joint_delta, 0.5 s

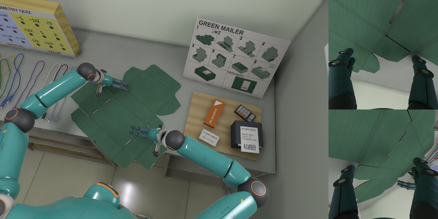R joints 67 67 -60 123 70 -51 -23, 452 -91 893, 30 52 -80, -17 86 49, 126, tips 0 -75 146, 12 74 147, -12 74 147. L joints 81 40 -56 65 72 -68 -55, 671 132 871, 33 -22 -92, 9 97 -21, 126, tips 0 76 145, 12 -74 146, -12 -74 146. Torso joints 459. Base. Camera 139 -198 1855, 42 5 -91, 19 -98 3

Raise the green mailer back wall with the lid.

R494508505497519514485500t500499500i500500500m500500500 L460559507641484487580500t500500500i500500500m500500500 B500500500
